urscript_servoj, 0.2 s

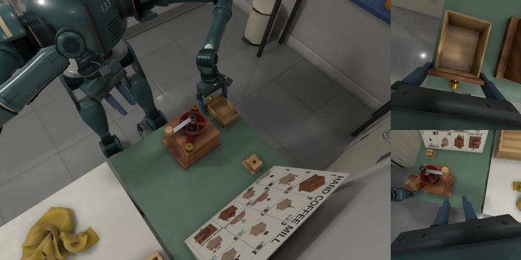R joints 92 31 -65 122 -104 97 60, 426 -48 273, 48 24 -84, 43 -90 0, 30. L joints 74 71 -93 122 -122 67 61, 430 299 19, 34 2 -94, 5 -100 0, 110. Torso joints 342. Base. Camera 841 -138 849, -37 31 -87, 58 81 4
servoj([1.6011, 0.5480, -1.1260, 2.1230, -1.8190, 1.6880, 1.0524]) # right
rq_move(186) # right
servoj([1.2956, 1.2351, -1.6232, 2.1234, -2.1281, 1.1697, 1.0650]) # left
rq_move(1) # left
set_torso([0.342])
set_base([0.000, 0.000, 0.0000])

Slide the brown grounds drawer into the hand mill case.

rq_move(93) # left
